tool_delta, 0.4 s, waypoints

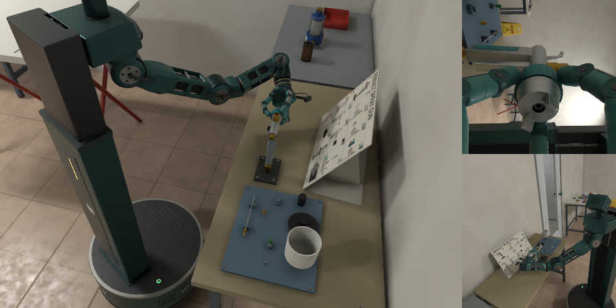R 177 765 969, -24 -1 -97, -49 -86 13, 43, tips 0 -30 152, 25 15 152, -26 15 153. Base. Camera 1735, 1 70 71, 100 -2 0

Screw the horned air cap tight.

R499500501500499532483t500507498i490494496m510494496 B500500500
